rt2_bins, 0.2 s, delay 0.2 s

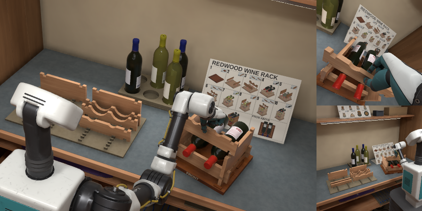R 639 -308 241, 7 -2 -100, 96 -28 7, 2, tips 15 34 124, 16 58 126, 6 44 66, -10 40 59, -21 39 55. Base. Camera -601 -452 1262, 77 21 -61, 34 -94 10

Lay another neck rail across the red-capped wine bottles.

0 128 128 123 128 128 128 254 128 128 128 128 128 128 128 128 128 128 128 128 128 128 128 128 128 128
